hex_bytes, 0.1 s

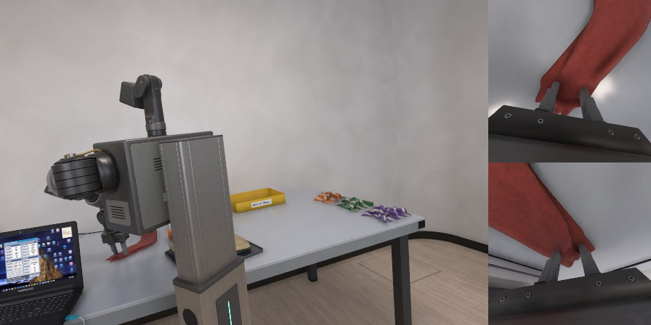R -620 524 1597, 6 90 42, -99 0 13, 36. L -655 527 1307, 3 98 21, 99 0 -13, 40. Base. Camera 545, -1 12 99, 99 11 0

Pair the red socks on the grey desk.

7D98007AF800800800ACA8138007A9800800800A33800800800
